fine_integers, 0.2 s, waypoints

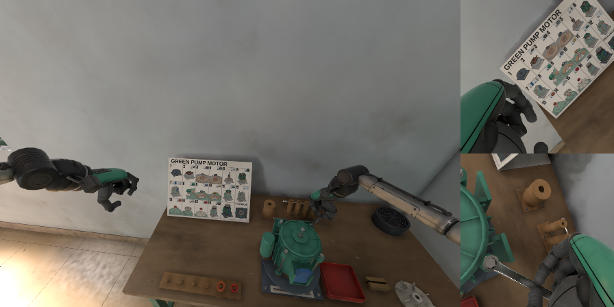R 519 -288 210, -29 -25 -92, 77 51 -38, 0, tips 18 35 106, 19 54 107, 7 45 62, -11 35 94, -22 42 51. L 388 350 371, 0 0 -100, -98 21 0, 15, tips 17 -26 106, 18 -68 108, 6 -44 74, -10 -40 66, -21 -39 59. Base. Camera 90 10 755, 83 9 -55, 11 -99 0
51896,-28759,21031,-13905,-26053,5511,0,1797,3458,10635,1888,5406,10733,670,4482,6239,-1104,3514,9373,-2151,4167,5132,38806,34982,37058,-19691,24473,-81,1470,1731,-2599,10634,1755,-6788,10801,645,-4351,7394,-971,-4038,6632,-2086,-3949,5934,0,0,0

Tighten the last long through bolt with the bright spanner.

50836,-29331,21008,-16168,-24357,5231,69,1802,3931,10389,1992,5069,10643,672,4495,6249,-1105,3500,9356,-2105,4034,5262,38782,34974,37028,-19579,24563,-84,1482,1729,-2564,10710,1756,-6794,10797,609,-4351,7382,-973,-4030,6591,-2062,-3951,5947,-4,16,0
